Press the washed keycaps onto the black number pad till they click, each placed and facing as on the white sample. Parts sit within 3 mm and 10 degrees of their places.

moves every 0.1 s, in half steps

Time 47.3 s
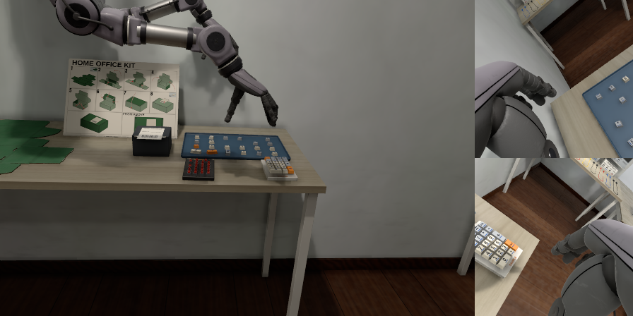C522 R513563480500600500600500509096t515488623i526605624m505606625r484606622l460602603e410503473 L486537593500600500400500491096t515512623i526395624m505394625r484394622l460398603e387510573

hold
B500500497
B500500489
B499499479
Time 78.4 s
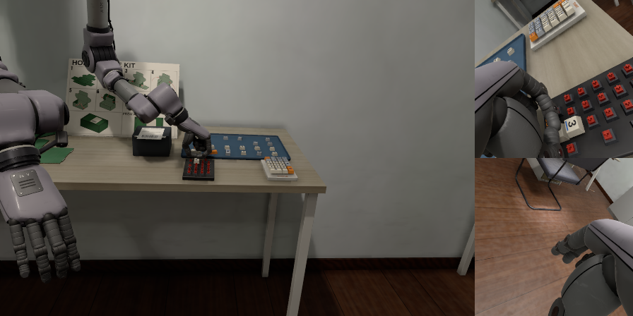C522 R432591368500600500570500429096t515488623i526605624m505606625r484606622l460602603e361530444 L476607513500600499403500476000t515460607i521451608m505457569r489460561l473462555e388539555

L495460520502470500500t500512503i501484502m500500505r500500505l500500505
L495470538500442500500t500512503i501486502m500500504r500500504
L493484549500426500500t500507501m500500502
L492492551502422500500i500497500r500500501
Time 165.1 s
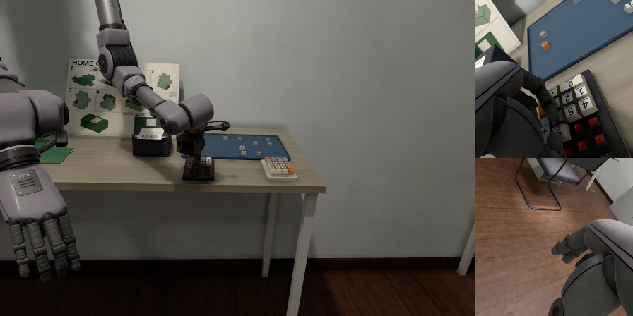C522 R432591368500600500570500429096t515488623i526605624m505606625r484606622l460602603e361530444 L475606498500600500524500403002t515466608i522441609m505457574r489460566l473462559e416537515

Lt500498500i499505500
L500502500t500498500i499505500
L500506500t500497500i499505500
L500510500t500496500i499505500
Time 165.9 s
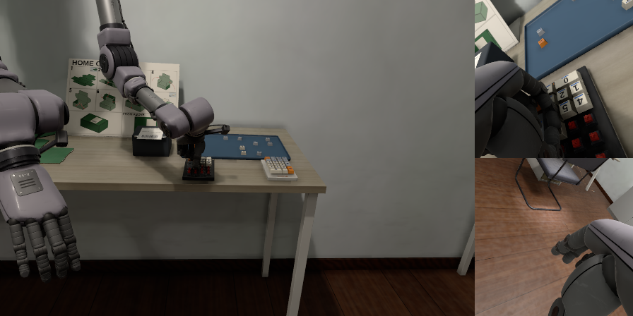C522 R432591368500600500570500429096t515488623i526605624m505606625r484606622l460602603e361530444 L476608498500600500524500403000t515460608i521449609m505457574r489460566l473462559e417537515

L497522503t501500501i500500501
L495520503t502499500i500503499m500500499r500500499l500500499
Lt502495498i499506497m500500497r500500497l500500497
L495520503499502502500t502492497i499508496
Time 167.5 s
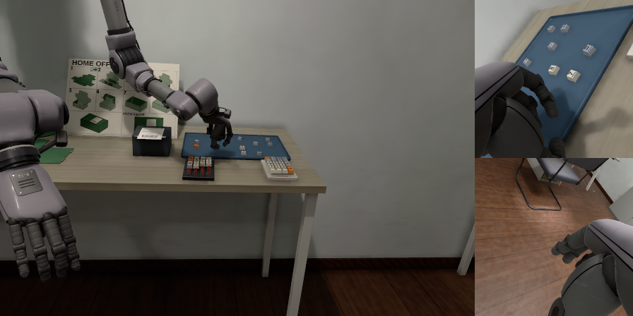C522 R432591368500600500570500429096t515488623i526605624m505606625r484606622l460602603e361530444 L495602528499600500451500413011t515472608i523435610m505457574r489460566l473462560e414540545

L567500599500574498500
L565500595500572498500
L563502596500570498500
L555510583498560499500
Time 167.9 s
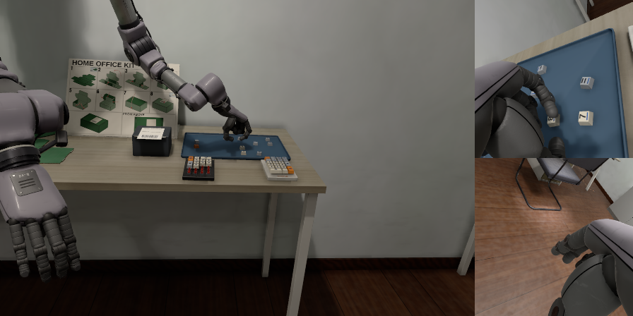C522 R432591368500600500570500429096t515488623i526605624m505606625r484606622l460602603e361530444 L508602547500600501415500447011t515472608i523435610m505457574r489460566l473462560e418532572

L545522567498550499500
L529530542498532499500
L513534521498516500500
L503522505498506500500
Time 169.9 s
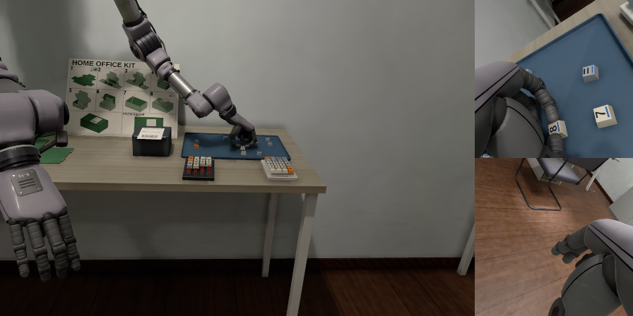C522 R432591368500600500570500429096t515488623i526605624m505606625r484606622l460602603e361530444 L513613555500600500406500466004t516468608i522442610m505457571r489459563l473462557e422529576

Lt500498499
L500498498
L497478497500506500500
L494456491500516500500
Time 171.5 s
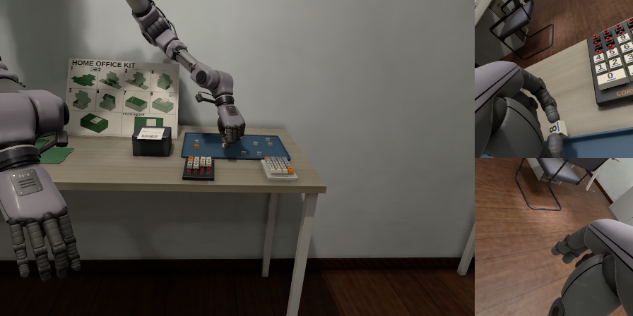C522 R432591368500600500570500429096t515488623i526605624m505606625r484606622l460602603e361530444 L498602528501600501462500592004t515468608i522442610m505457570r489460563l473462557e428516591

L476498450499578502500
L476498450498578500500
L474500451499576502500
L474500453500576502500
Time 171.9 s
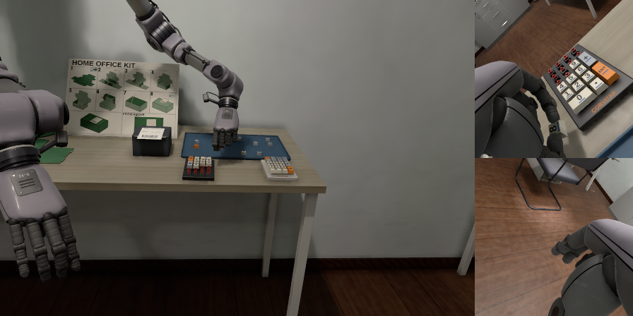C522 R432591368500600500570500429096t515488623i526605624m505606625r484606622l460602603e361530444 L492602518500600500515500599004t515468608i522442610m505457570r489460563l473462557e435520582

L474498451500578502500
L474498451500576502500
L474500451500576502500
L474500451500576502500
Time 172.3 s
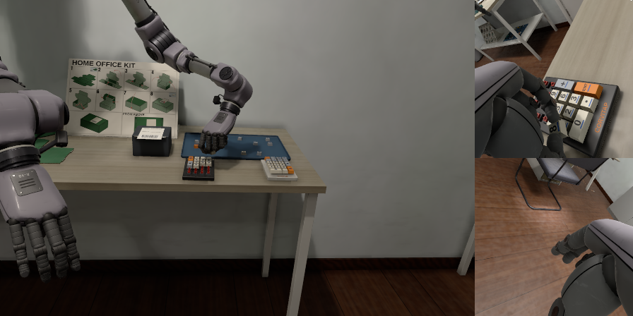C522 R432591368500600500570500429096t515488623i526605624m505606625r484606622l460602603e361530444 L487602509501600500564500577004t515468608i522442610m505457570r489460563l473462557e438527565

L474502451500578502500
L474502453502574501500
L477504456502566501500
L481506464502556501500
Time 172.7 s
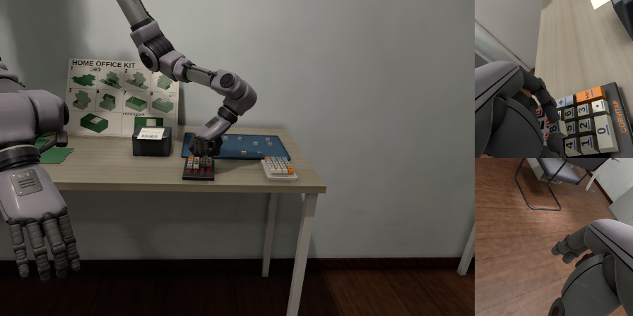C522 R432591368500600500570500429096t515488623i526605624m505606625r484606622l460602603e361530444 L482603500500600499593500537003t515468608i522442610m505457570r489460563l473462557e439532544

L486512475502538500500
L492518485502522500500
L497514495
L499506496500504500500
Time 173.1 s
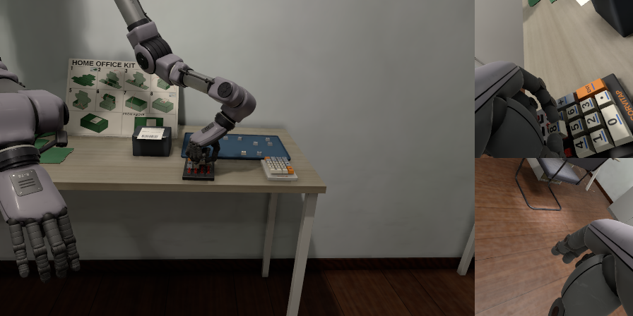C522 R432591368500600500570500429096t515488623i526605624m505606625r484606622l460602603e361530444 L481605497500600500597500524004t515468608i522442610m505457570r489460563l473462557e438532534

hold
hold
L500506500
L500510500
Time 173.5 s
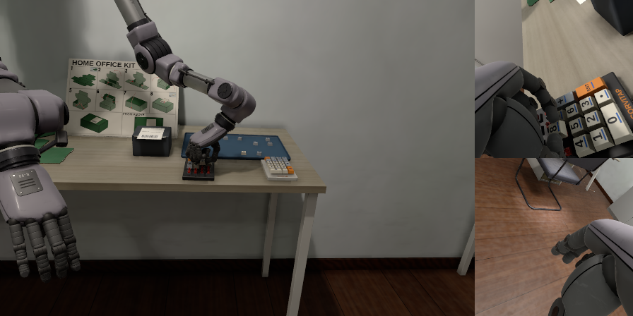C522 R432591368500600500570500429096t515488623i526605624m505606625r484606622l460602603e361530444 L481606497500600500597500523004t515468608i522442610m505457570r489460563l473462557e438532533

L500512500
L500510500
hold
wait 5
L500502500t500499500
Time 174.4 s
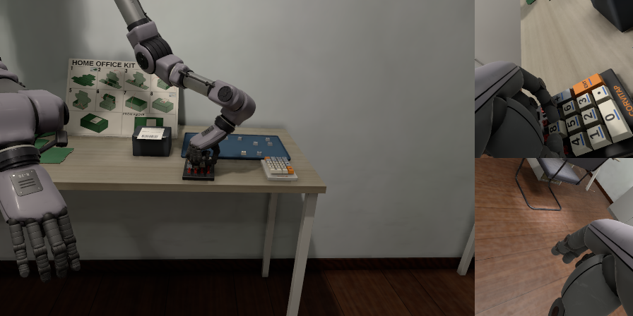C522 R432591368500600500570500429096t515488623i526605624m505606625r484606622l460602603e361530444 L481608497500600500597500523004t515468608i522442610m505457570r489460563l473462557e439532532

Li500501500
L500502500t500501500i500499500
hold
Lt500501500i500498500
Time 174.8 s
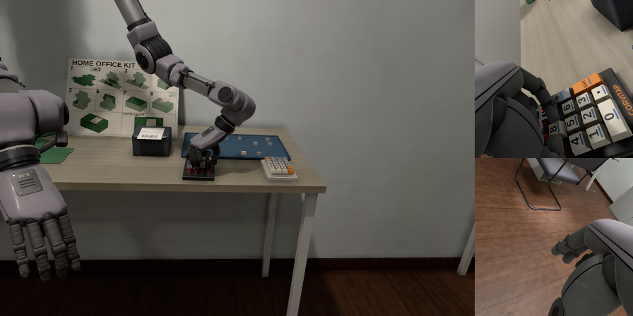C522 R432591368500600500570500429096t515488623i526605624m505606625r484606622l460602603e361530444 L481608497500600500597500523005t515469608i522442610m505457570r489460563l473462557e439532532

Lt500501500
Lt500503500i500497500
L500494500t500502500i500497500
L498488500t501500500
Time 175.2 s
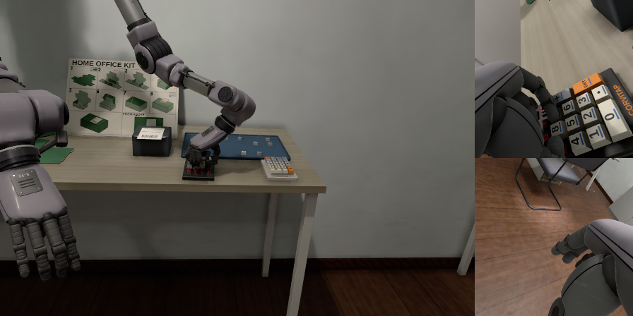C522 R432591368500600500570500429096t515488623i526605624m505606625r484606622l460602603e361530444 L481607497500600500597500523008t515471608i522439609m505457570r489460563l473462557e439532532

L499490502t500499500i500498501
L500496502t500499500i500498500m500500501r500500501l500500501
Li500499500m500500502r500500502l500500502
Lm500500503r500500502
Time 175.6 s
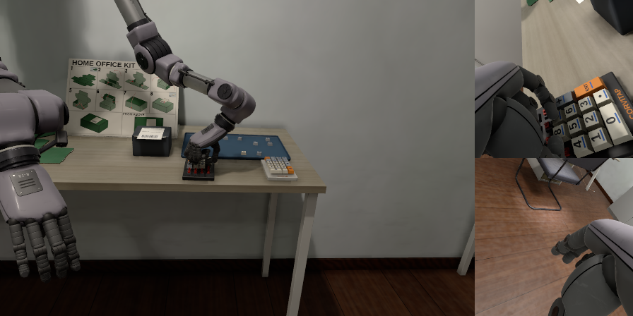C522 R432591368500600500570500429096t515488623i526605624m505606625r484606622l460602603e361530444 L481606497500600500597500523008t515470608i522437610m505457571r489460564l473462558e438532533

Lt500498500i500502500m500500503r500500502l500500502
L500498500t500495500i499505500
Li499505500
Li499505500
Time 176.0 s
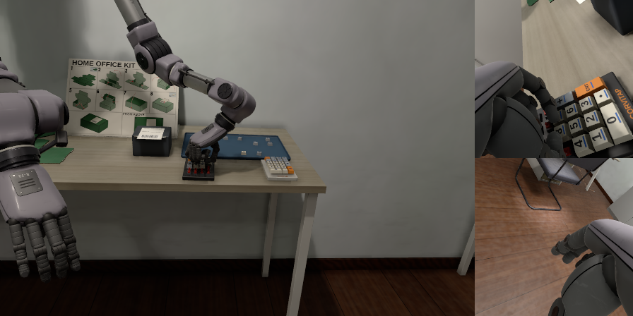C522 R432591368500600500570500429096t515488623i526605624m505606625r484606622l460602603e361530444 L481606497500600500597500523002t515466608i522442610m505457574r489460566l473462560e438532533

Lt500498500i499505499
L500502500t500498500i499505500
L500506500t500497500i499505500
L500510500t500496500i499505500
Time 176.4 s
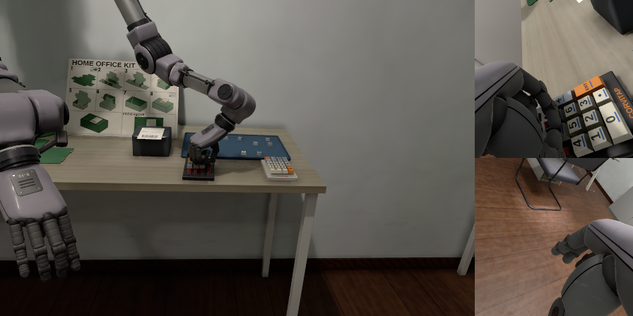C522 R432591368500600500570500429096t515488623i526605624m505606625r484606622l460602603e361530444 L481607497500600500597500523000t515463608i521448610m505457574r489460566l473462560e438532533

L500514500t500496500
L500516500t500496500i500501500
L498516500t500496500
L496520501
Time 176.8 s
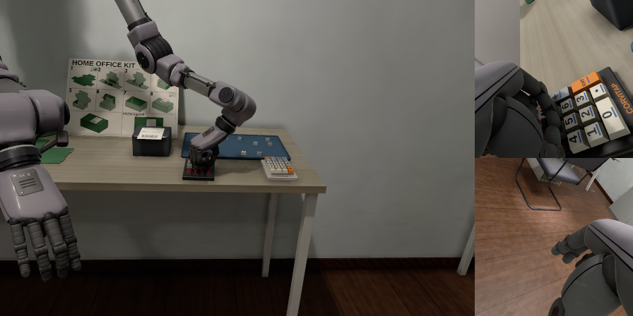C522 R432591368500600500570500429096t515488623i526605624m505606625r484606622l460602603e361530444 L481608497500600500597500523000t515459608i521449609m505457574r489460566l473462560e439532532

L496522501t500500499i500502499
Lt501496498i500506497m500500497r500500498l500500498
Lt501493497i499510496r500500497
Lm500500497r500500497l500500497
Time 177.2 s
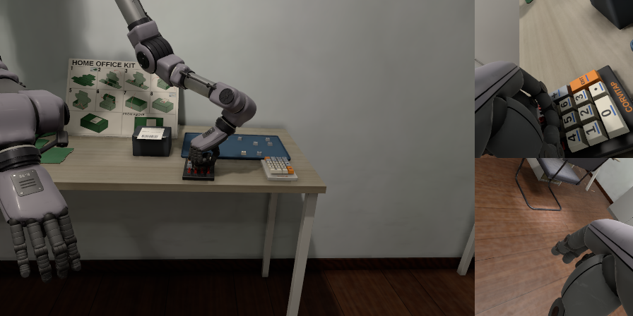C522 R432591368500600500570500429096t515488623i526605624m505606625r484606622l460602603e361530444 L481609497500600500597500523000t516459606i521450607m505457572r489460563l473462558e439532531

Lm500500497r500500497
L494514499i499508497m500500497l500500498
L494492499t501497499i500502499m500500499r500500499l500500499
L499468504500496500500t500506502i501492502m500500503r500500503l500500502
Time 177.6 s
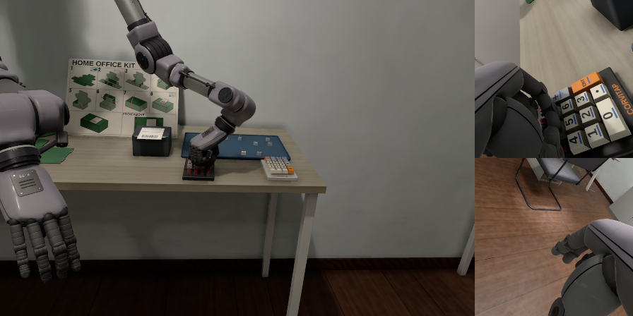C522 R432591368500600500570500429096t515488623i526605624m505606625r484606622l460602603e361530444 L481607497500600500597500524000t515460607i521450608m505457569r489460561l473462556e439532532

L519460528500472500500t500512503i501485502m500500505r500500505l500500504
L544468555500448500500t500512503i501486502
L555484573499432502500t500507501r500500502
L558492576498426500500
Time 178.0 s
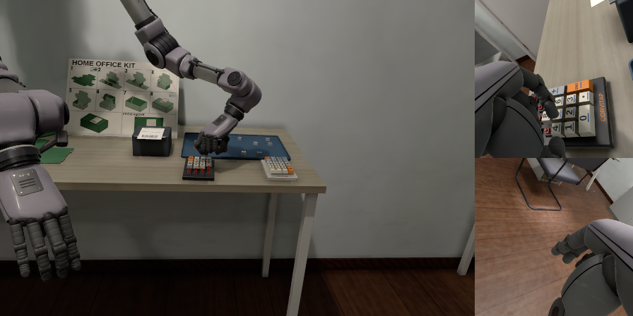C522 R432591368500600500570500429096t515488623i526605624m505606625r484606622l460602603e361530444 L489602508500600501582500557011t515471609i523435610m505457574r489460566l473462560e442530548

L557498574498424500500t500501499
L559500574498424500500
L562500575498422500500
L560500576500424498500
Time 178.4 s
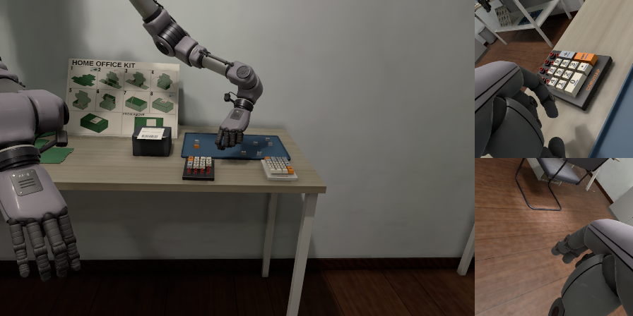C522 R432591368500600500570500429096t515488623i526605624m505606625r484606622l460602603e361530444 L501602523499600500541500591012t515472608i523435610m505457574r489460566l473462560e445522567

L557502574500426498500
L557504574500428498500
L553512565500434498500
L541520552500446498500
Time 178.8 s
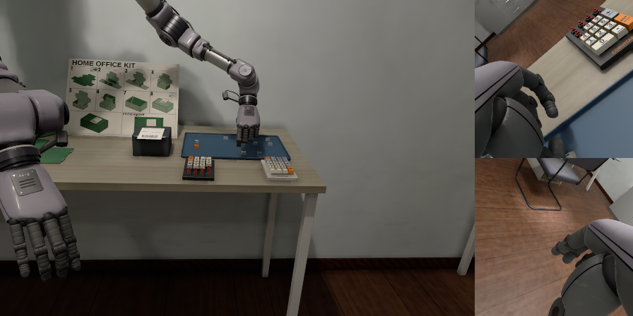C522 R432591368500600500570500429096t515488623i526605624m505606625r484606622l460602603e361530444 L512603537500600500494499600012t515472608i523435610m505457574r489460566l473462560e446515578

L527530535500464498500
L513534519500480500500
L505524505
hold
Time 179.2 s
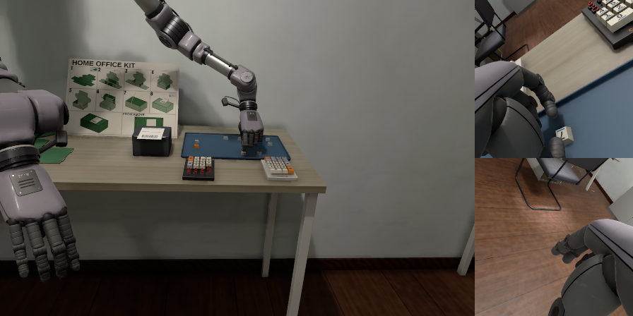C522 R432591368500600500570500429096t515488623i526605624m505606625r484606622l460602603e361530444 L514608541499600500481500598012t515472608i523435610m505457574r489460566l473462560e446516576

hold
L500500502
L500502500
L500510500
L500516500500502498500
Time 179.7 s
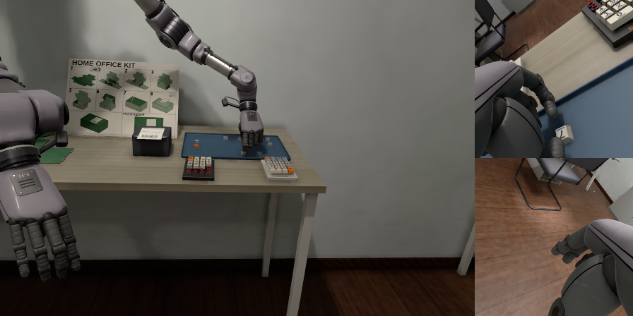C522 R432591368500600500570500429096t515488623i526605624m505606625r484606622l460602603e361530444 L515609541500600500481500598012t515472608i523435610m505457574r489460566l473462560e446517575

L500518500
L500516500t500498500i500502500
L500512500t500494500i499505500
Lt500495500
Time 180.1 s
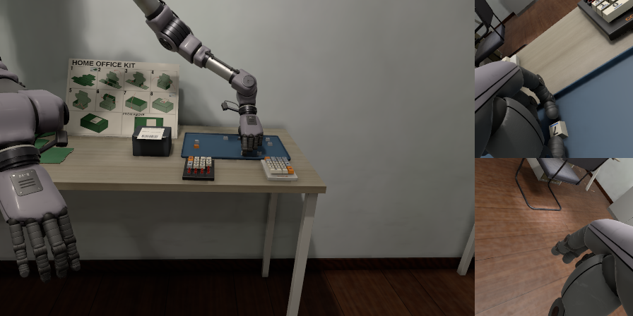C522 R432591368500600500570500429096t515488623i526605624m505606625r484606622l460602603e361530444 L515612541500600500482500598008t515470608i522437610m505457574r489460566l473462560e447518572

L500502500i499505500
Li499505500
Lt500499500i499505500
Lt500501499i500501499r500500499l500500499
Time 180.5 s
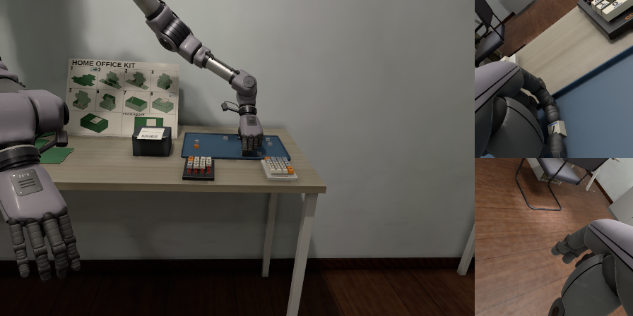C522 R432591368500600500570500429096t515488623i526605624m505606625r484606622l460602603e361530444 L515613541500600500482500598004t515468609i522442611m505457574r489460566l473462560e447518571

Lm500500498r500500498l500500498
Lr500500497
Lt501497499i500503499m500500497l500500498
Lt501497500
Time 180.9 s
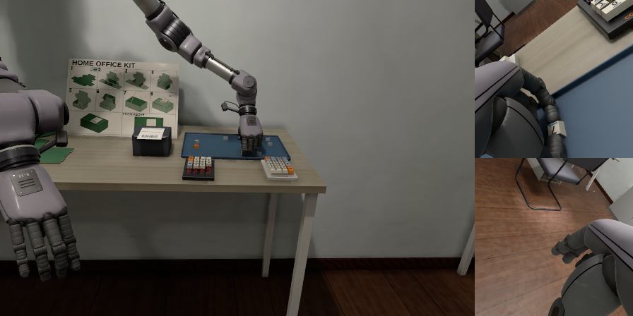C522 R432591368500600500570500429096t515488623i526605624m505606625r484606622l460602603e361530444 L515613541500600500482500598004t515469608i522442609m505457572r489460563l473462557e447518571

L502496500500498500500
L500478498500494500500t500498500
L497458495500486500500
L486456487500464502500
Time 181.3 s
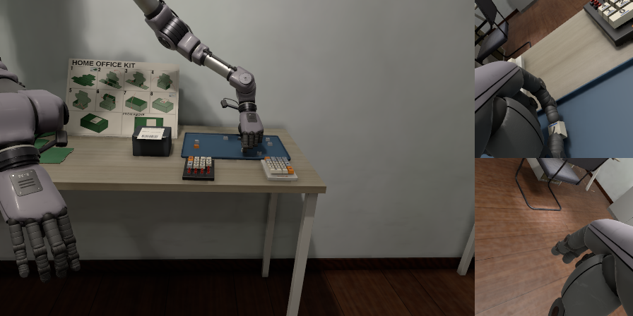C522 R432591368500600500570500429096t515488623i526605624m505606625r484606622l460602603e361530444 L515608540501600500477500597004t515468608i522442610m505457570r489460563l473462557e445516577

L480466476500444502500
L473476467498434500500
L475484467498434499500
L477490466500434498500
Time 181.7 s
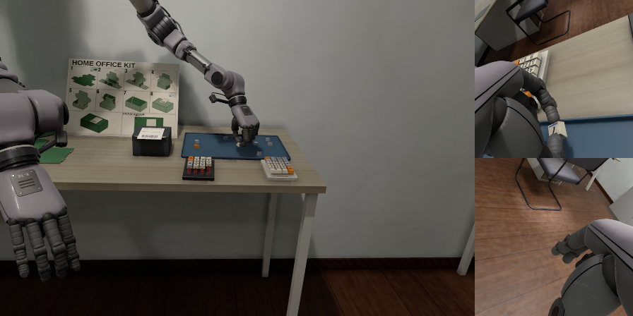C522 R432591368500600500570500429096t515488623i526605624m505606625r484606622l460602603e361530444 L510603535499600501439499580004t515468609i522443610m505457570r489460563l473462557e433517587

L477494464500430498500
L477498464500426498500
L477500464500424498500
L477500464501424498500
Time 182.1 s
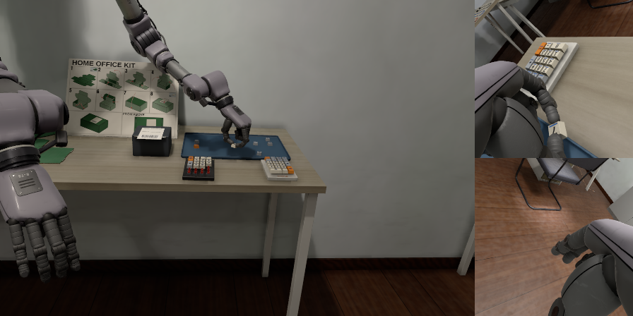C522 R432591368500600500570500429096t515488623i526605624m505606625r484606622l460602603e361530444 L505602528499600500408499540004t515468609i522443610m505457570r489460563l473462557e419527581

L477502464501424498500
L475502465501424498500
L475502467502426500500
L477502464502424500500
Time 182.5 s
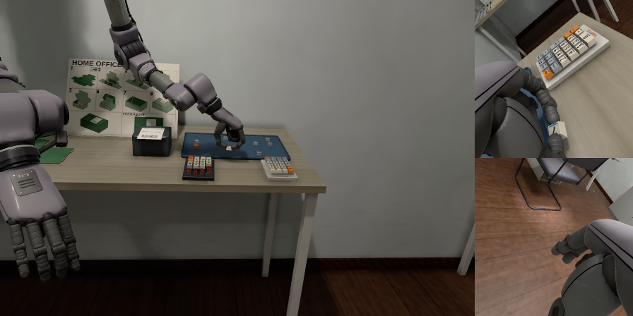C522 R432591368500600500570500429096t515488623i526605624m505606625r484606622l460602603e361530444 L500601521500600499401500488004t515468609i522443610m505457570r489460563l473462557e410536565

L477502464502424501500
L474504463502422501500
L474502463502424501500
L474502463502424501500
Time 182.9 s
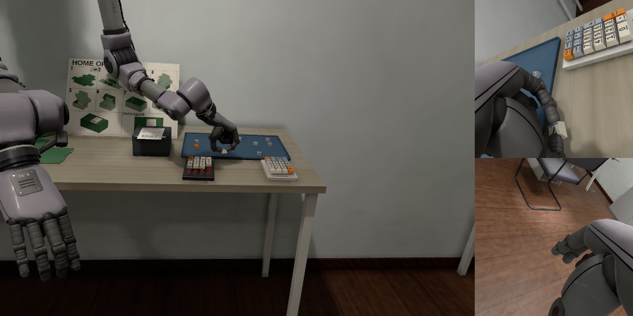C522 R432591368500600500570500429096t515488623i526605624m505606625r484606622l460602603e361530444 L496601514501600499421500438004t515468609i522443610m505457570r489460563l473462557e409541545

L475502465502424501500
L475502465500426502500
L474502463500426502500
L473502463501426504500
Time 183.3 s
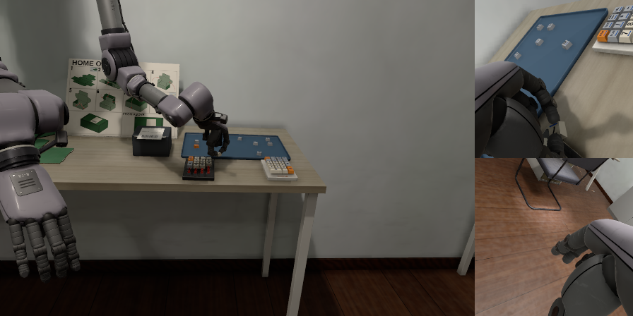C522 R432591368500600500570500429096t515488623i526605624m505606625r484606622l460602603e361530444 L491602507501600499464500407003t515468609i522443610m505457570r489460563l473462557e414540528

L474502463501426504500
L477504466501430504500
L478506470503440503500
L482510478501454504500
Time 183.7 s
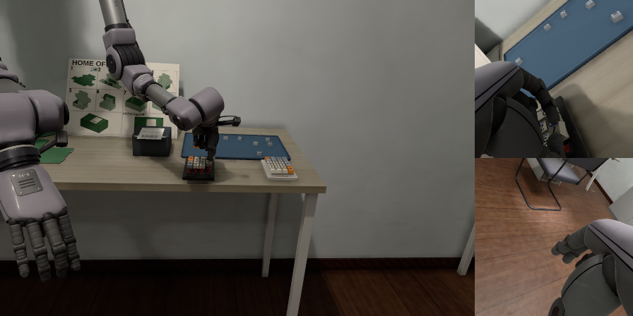C522 R432591368500600500570500429096t515488623i526605624m505606625r484606622l460602603e361530444 L486602501501600500512500401003t515468609i522443610m505457570r489460563l473462557e421536517

L488516486500472502500
L495516495500484502500
hold
hold
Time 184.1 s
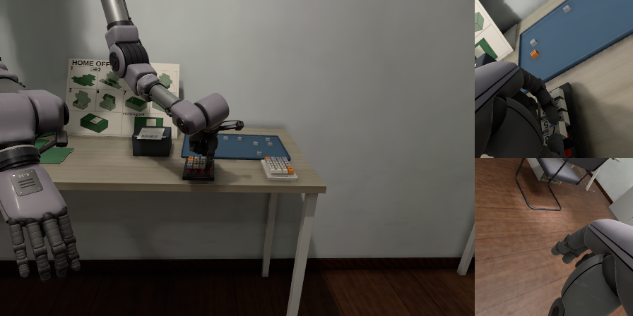C522 R432591368500600500570500429096t515488623i526605624m505606625r484606622l460602603e361530444 L485605499500600500526500403004t515468609i522443610m505457570r489460563l473462557e425535514

hold
L500506500
L500512500
L500512500
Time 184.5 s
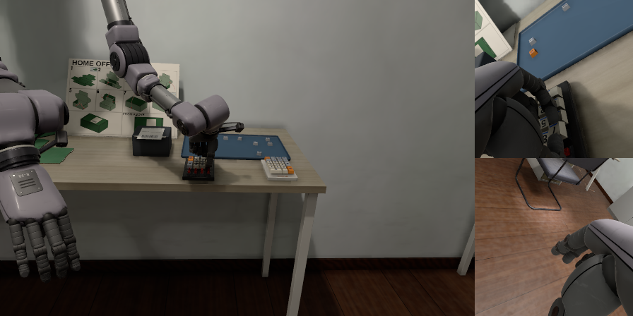C522 R432591368500600500570500429096t515488623i526605624m505606625r484606622l460602603e361530444 L485607499499600500526500403004t515468609i522443610m505457570r489460563l473462557e425534513

L500508500
L500504500
hold
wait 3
L500502500
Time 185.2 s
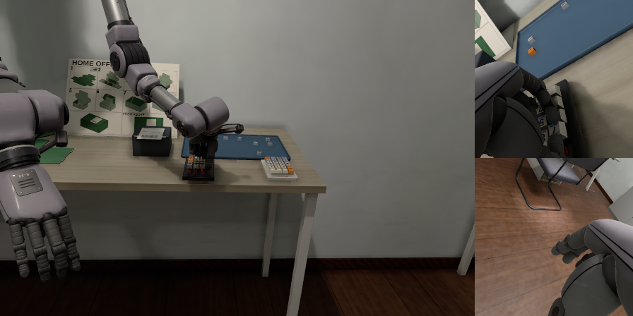C522 R432591368500600500570500429096t515488623i526605624m505606625r484606622l460602603e361530444 L485607499500600500526500403004t515468609i522443610m505457570r489460563l473462557e425534513

L500502500499500502500i500501500
L500502500t500499500
L500502500t500501500i500499500
hold
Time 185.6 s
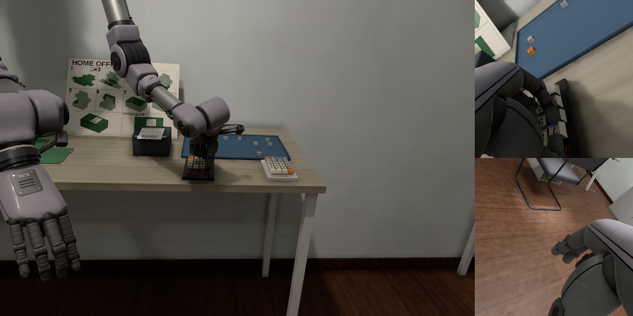C522 R432591368500600500570500429096t515488623i526605624m505606625r484606622l460602603e361530444 L485608499499600500526500403004t515469609i522443610m505457570r489460563l473462557e426534513

L500502500t500501500i500499500
Lt500502500i500498500
L500500500t500503500i500496500
L500492500t500503500
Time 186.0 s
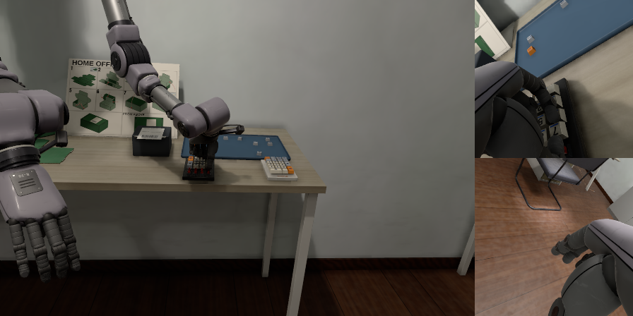C522 R432591368500600500570500429096t515488623i526605624m505606625r484606622l460602603e361530444 L485608499499600500526500403007t515471609i522441609m505457570r489460563l473462557e426534513

L500486500t500503500i500496501
Lt500501500
Lt500498500i500498500m500500501r500500501l500500501
Li500500499m500500503r500500502l500500502
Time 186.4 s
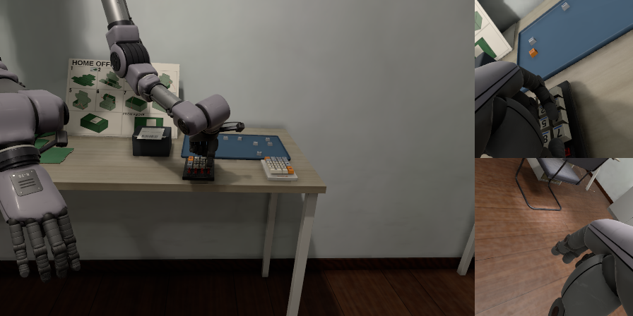C522 R432591368500600500570500429096t515488623i526605624m505606625r484606622l460602603e361530444 L485606499499600500526500403011t515473609i522437610m505457571r489460563l473462557e425534513

Lr500500502l500500502
Lt501498500i500502500m500500503r500500502l500500502
L500498500t500495500i499505500
L500496498
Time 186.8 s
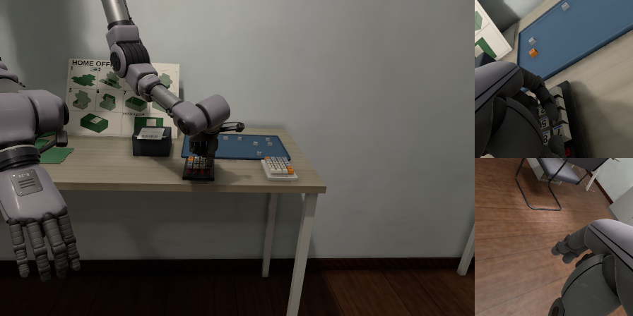C522 R432591368500600500570500429096t515488623i526605624m505606625r484606622l460602603e361530444 L485606499499600500526500403006t515469609i522439610m505457574r489460566l473462559e425534513

Li500505500
L500500500t500497500i499505500
L500504500t500497500i499505500
L500508500t500497500i499505500
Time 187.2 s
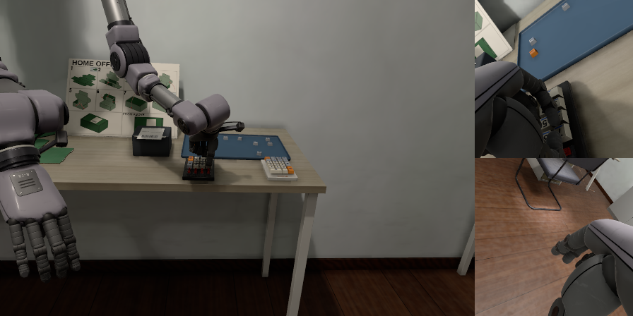C522 R432591368500600500570500429096t515488623i526605624m505606625r484606622l460602603e361530444 L485606499499600500526500403000t515465609i521446610m505457575r489460566l473462560e425534513

L500510500t500496500i499504500
L500512500t501496500
L502514500t500496500
L500516500t500496500
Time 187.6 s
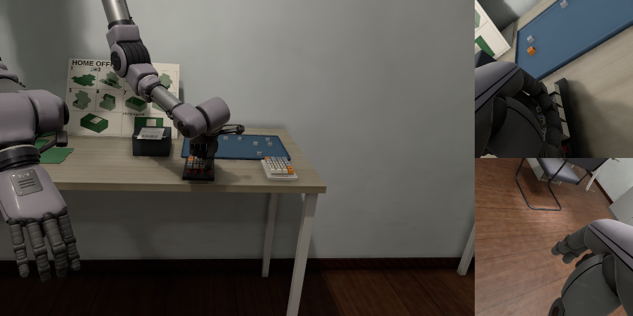C522 R432591368500600500570500429096t515488623i526605624m505606625r484606622l460602603e361530444 L485608498499600500526500403000t515460608i521449609m505457575r489460566l473462560e426534513

L499520502t501500499i500502499
L497522503t502497498i500505497m500500498r500500498l500500498
Lt502493497i499508496m500500497r500500497
Lt502491497i499508496m500500497r500500497l500500497
